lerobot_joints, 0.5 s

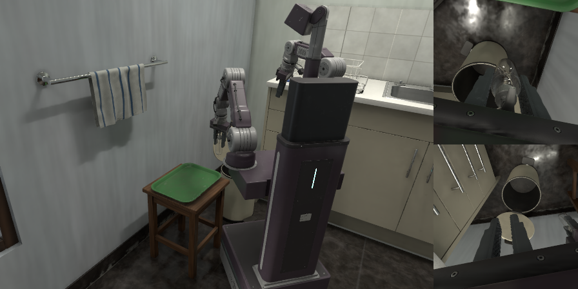R joints -12 -2 87 -4 76 -31, 411 -135 904, 32 -1 -95, -65 73 -23, 17. L joints -3 37 102 5 33 -50, 489 155 597, 15 -5 -99, 75 65 8, 39. Torso joints 345. Camera -995 601 1296, 87 -25 -41, -25 -97 5
{"right_j1.pos": -11.7, "right_j2.pos": -1.9, "right_j3.pos": 87.3, "right_j4.pos": -4.4, "right_j5.pos": 76.4, "right_j6.pos": -31.3, "right_grip.pos": 15, "left_j1.pos": -2.8, "left_j2.pos": 36.7, "left_j3.pos": 101.7, "left_j4.pos": 4.5, "left_j5.pos": 32.8, "left_j6.pos": -50.3, "left_grip.pos": 35, "t1.pos": 344.8}

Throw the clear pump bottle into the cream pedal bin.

{"right_j1.pos": -11.6, "right_j2.pos": -1.9, "right_j3.pos": 87.3, "right_j4.pos": -4.3, "right_j5.pos": 76.4, "right_j6.pos": -31.4, "right_grip.pos": 15, "left_j1.pos": -12.2, "left_j2.pos": 54.0, "left_j3.pos": 89.4, "left_j4.pos": 5.0, "left_j5.pos": 22.9, "left_j6.pos": -42.1, "left_grip.pos": 32, "t1.pos": 344.9}
